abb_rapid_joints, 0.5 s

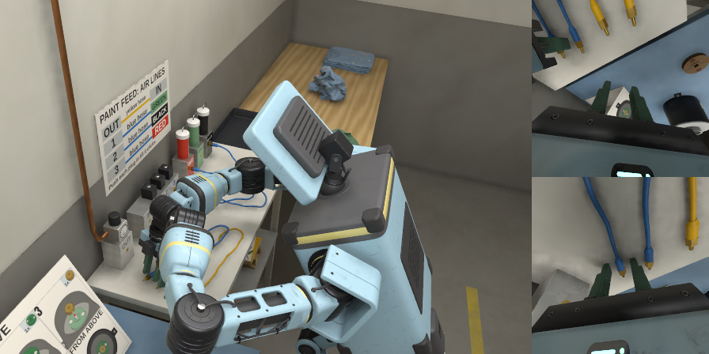R joints 114 -11 -84 55 82 -75 -1, 572 162 14, 13 28 -95, -92 40 0, 34. L joints 138 50 -101 121 86 -96 116, 474 264 95, 21 24 -95, -74 68 1, 34. Torso joints 378. Base. Camera 58 1021 1059, 19 -80 -57, -95 -29 8
T_ROB_R: MoveAbsJ [113.8,-10.5,-84.0,55.1,81.9,-74.8,-1.2], vmax, fine, tool0;
T_ROB_R: g_MoveTo 33.8;
T_ROB_L: MoveAbsJ [138.2,50.4,-100.9,120.8,86.0,-96.2,115.6], vmax, fine, tool0;
T_ROB_L: g_MoveTo 34.1;
Set_torso [378.2];
Set_base [0.0,0.0,0.0];

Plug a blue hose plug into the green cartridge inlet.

T_ROB_R: MoveAbsJ [113.7,-10.2,-84.0,55.8,81.5,-74.5,-0.9], vmax, fine, tool0;
T_ROB_R: g_MoveTo 0.0;
T_ROB_L: MoveAbsJ [138.1,50.4,-100.9,120.7,86.0,-96.2,115.6], vmax, fine, tool0;
